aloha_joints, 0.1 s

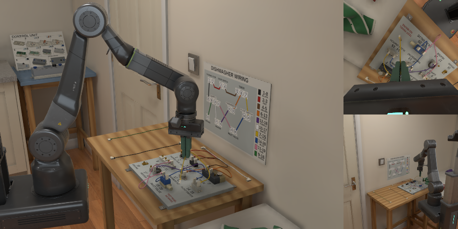R joints 7 30 89 0 60 -66, 512 -121 145, 0 0 -100, -86 51 0, 2. Torso joints 462. Base. Camera 215 -1306 723, 19 92 -34, 98 -21 -1
[0.123, 0.525, 1.559, 0.000, 1.055, -1.156, 0.02, 0.462, 0.000, 0.000, 0.000]

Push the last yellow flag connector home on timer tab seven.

[0.130, 0.545, 1.611, -0.004, 0.984, -1.395, 0.03, 0.462, 0.000, 0.000, 0.000]
